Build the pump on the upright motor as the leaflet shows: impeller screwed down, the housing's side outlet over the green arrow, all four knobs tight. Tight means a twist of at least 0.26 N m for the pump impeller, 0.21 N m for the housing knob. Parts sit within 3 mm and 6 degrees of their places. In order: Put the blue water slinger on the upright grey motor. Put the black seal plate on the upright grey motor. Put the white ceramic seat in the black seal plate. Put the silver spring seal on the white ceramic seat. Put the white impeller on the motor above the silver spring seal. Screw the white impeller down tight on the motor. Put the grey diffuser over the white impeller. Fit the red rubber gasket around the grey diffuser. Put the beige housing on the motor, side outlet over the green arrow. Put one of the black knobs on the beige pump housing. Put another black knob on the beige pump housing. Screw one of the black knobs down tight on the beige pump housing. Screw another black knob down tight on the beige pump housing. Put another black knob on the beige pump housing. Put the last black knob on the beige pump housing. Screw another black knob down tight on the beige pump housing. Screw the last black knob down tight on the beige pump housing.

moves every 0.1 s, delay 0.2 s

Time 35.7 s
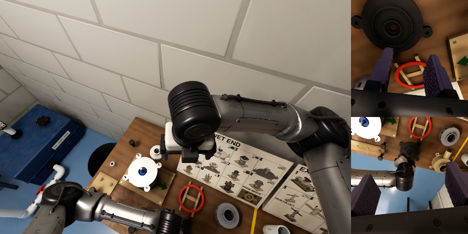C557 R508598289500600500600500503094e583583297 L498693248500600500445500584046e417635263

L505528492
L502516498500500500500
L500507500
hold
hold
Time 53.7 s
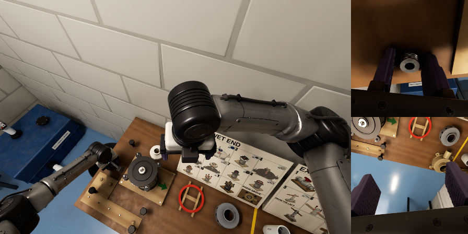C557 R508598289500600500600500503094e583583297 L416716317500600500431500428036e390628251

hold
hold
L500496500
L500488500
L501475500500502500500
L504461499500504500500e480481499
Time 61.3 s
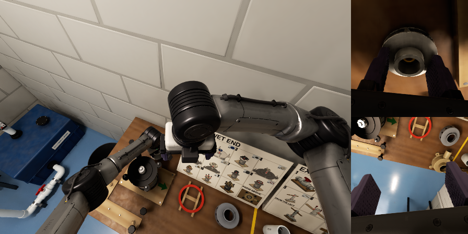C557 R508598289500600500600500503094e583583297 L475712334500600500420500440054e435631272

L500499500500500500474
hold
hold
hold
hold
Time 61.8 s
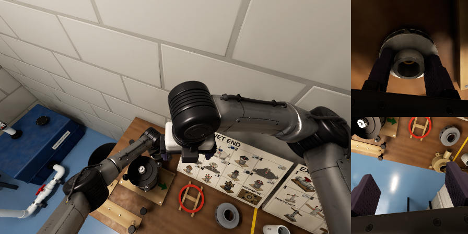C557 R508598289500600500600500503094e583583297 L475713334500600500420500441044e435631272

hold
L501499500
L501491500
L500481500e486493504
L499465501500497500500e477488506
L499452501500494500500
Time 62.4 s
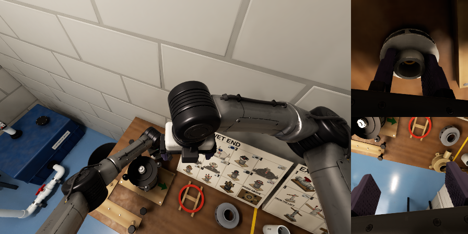C557 R508598289500600500600500503094e583583297 L475711334500600500420500441039e434631272

L500445500499491500500
L500443499499489500500
L499442498499488500500
L498441496500488500500e480483506
L497442491500488500500e479484505
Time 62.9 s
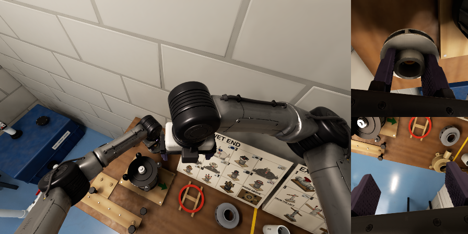C557 R508598289500600500600500503094e583584296 L475685333500600500428500430039e421625274

L495445484499488500500e479486502
L492453473499488500500
L490461463499488500500
L487477453499488500500
L485491447499488500500
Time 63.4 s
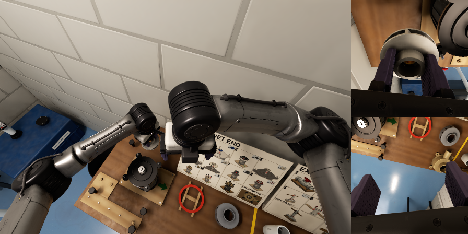C557 R508598290500600500600500503094e583584296 L472658325500600501445500417039e410618275

L485505445499490500500
L487512451499493500500e475511473
L492517469
L496519487
L499513498
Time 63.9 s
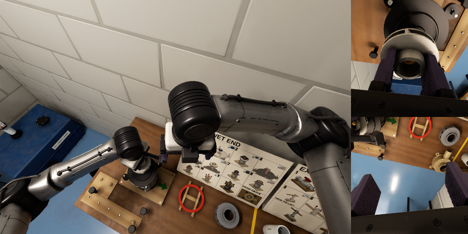C557 R508598289500600500600500503094e583583297 L466656300500600500459500409039e396622262

L500505500
hold
hold
L500504500
L500508500
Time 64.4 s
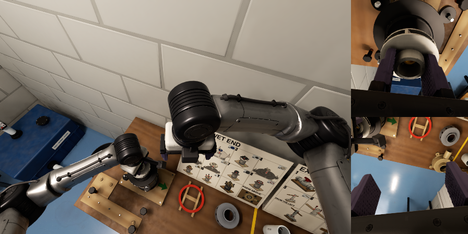C557 R508598289500600500600500503094e583583297 L465661298500600500459500409039e394624259

L500509500
L501506500501500500500
hold
L500501500
hold
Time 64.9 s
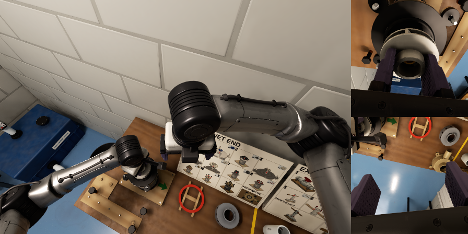C557 R508598289500600500600500503094e583583297 L465664298500600500459500409039e395625258

hold
L500501500500523500500
L500501500500546500500
L500501500500558500500e493481511
L500501500500558500500
L500501500500558500500
L500501500500558500500
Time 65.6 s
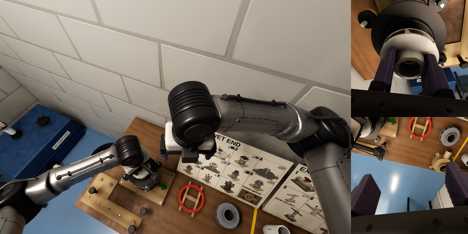C557 R508598289500600500600500503094e583583297 L465664298500600500419500441039e393621261

L500501500500558500500
L500501500499558500500e497483510
L500501500499558500500
L500501500499559500500
L500501500500558500500
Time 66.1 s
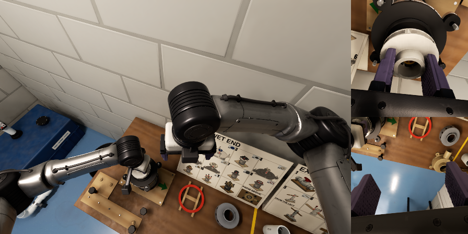C557 R508598289500600500600500503094e583584297 L465664298500600500408500540039e391612266

L500500500500558500500
L500500500499558500500
L500500500499558500500e500484509
L500500500499558500500
L500500500500558500500
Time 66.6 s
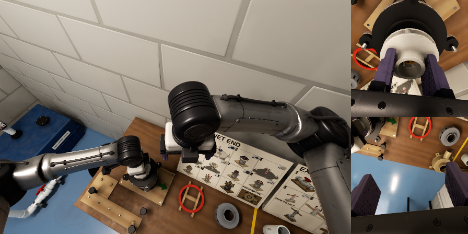C557 R508598289500600500600500503094e583584297 L466664298500600500488500599039e390605270

L500500500500558501500
L500500500500558501500
L500500500499559501500e502484508
L500500500499558501500
L500500500499558501500
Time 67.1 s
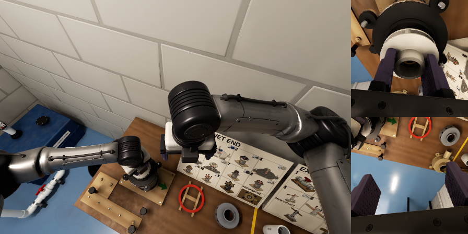C557 R508598289500600500600500503094e583583297 L466664298500600500580500560039e390598273

L500500500500558501500
L500500500500558501500
L500500500500555501514
L500500500500536501508
L500500500500512501500
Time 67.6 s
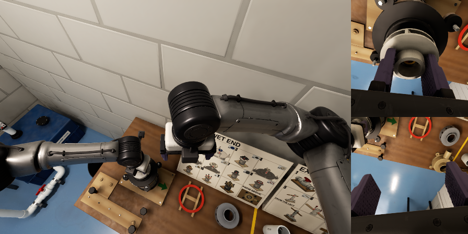C557 R508598289500600500600500503094e583584296 L465664298500600500592500462039e391592277

L500500500500481501500e502501501
L500500500500456501500
L500500500500444500500
L499500500500442500500
L500500500501442500500
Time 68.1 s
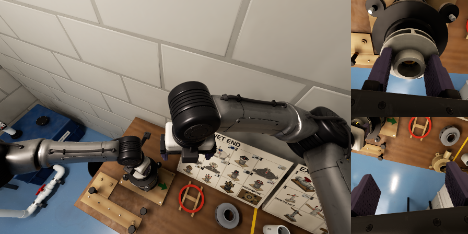C557 R508598289500600500600500503094e583583296 L466664298499600500591501459047e392591277

L500500500501442501500
L500500500500443500500
L500500500500443500500e499511495
L500500500500442500500
L501500500500442500500
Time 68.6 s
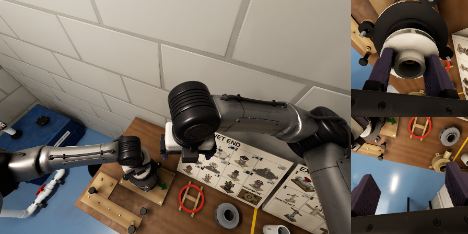C557 R508598289500600500600500503094e583583297 L465664298500600500581500558047e390598273

L500501500500442500500
L500501500500442500500
L500500500500443500500e500511494
L500500500500443500500
L500500500501442501500
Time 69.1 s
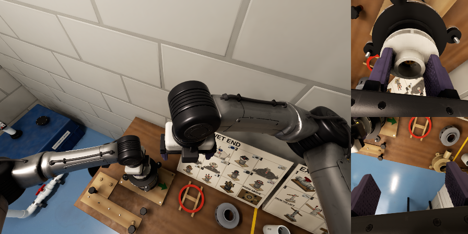C557 R508598289500600500600500503094e583583297 L465664298500600500491500600047e390605270

L500500500500442501500
L501500500500442500500
L500500500501442500500
L500501500501442500500e502514491
L500500500500442500500
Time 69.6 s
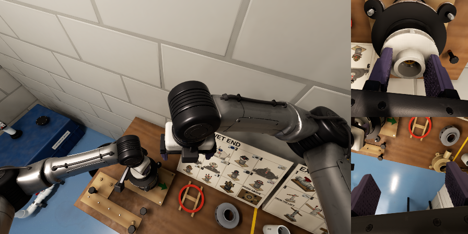C557 R508598289500600500600500503094e583583297 L466664298500600500410500543047e391612266

L500500500500442500500
L500500500500443500500
L500501500501442500500e505515491
L500500500501442500500
L500500500501442500500
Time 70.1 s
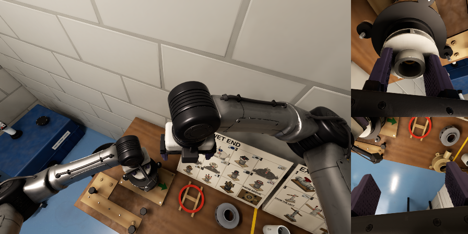C557 R508598289500600500600500503094e583584297 L465664298500600500417500444047e393621261

L501500499500447500481
L500501500500465500500
L500500500500485500500
L499500500500496500500
hold
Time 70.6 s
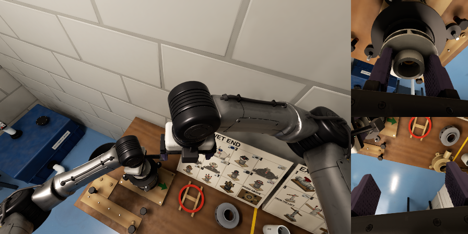C557 R508598289500600500600500503094e583583297 L466664298500600500494500400047e396629256

L500500500
hold
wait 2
L500499500500524500500e495489507
L500498500500547500500
L500498500500558500500
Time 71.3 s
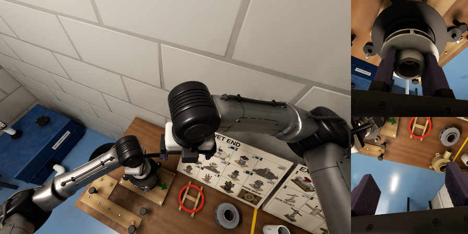C557 R508598289500600500600500503094e583583297 L465664298500600500498500400039e396629256

L500498500500558500500
L500498500500558500500
L500498500500558500500e494481512
L500498500500558500500
L500498500500558500500
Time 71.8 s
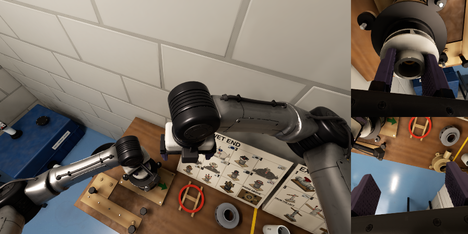C557 R508598289500600500600500503094e583584297 L465664298500600500418500443039e393621261

L500498500500558500500
L500498500500559500500
L500498500500558500500e498482510
L500498500500558500500
L500498500500558500500
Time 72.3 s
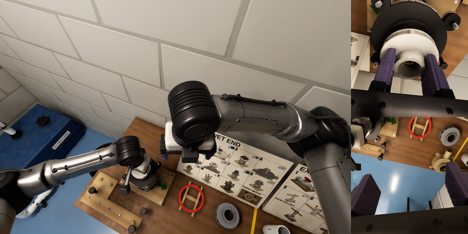C557 R508598289500600500600500503094e583583297 L465664298500600500410500543039e390612266

L500498500500558501500
L500498500500558501500
L500497500500558500500
L500497500500558500500e501483509
L500497500500558501500
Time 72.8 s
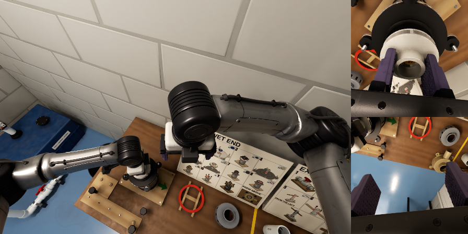C557 R508598289500600500600500503094e583583297 L465664298500600500491500600039e390605270

L500497500500558500500
L500497500500558500500
L500497500500558500500
L500497500500558500500
L500497500500559501500
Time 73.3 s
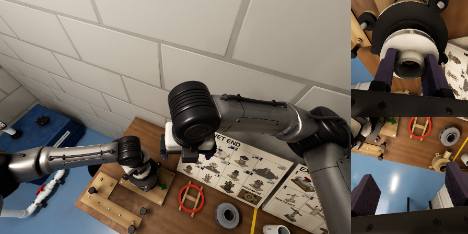C557 R508598289500600500600500503094e583583297 L465664298500600500581500558039e390598274

L500497500500558501500e503483508
L500497500500558501500
L500497500500555501514
L500497500500536501509
L500497500500512501500
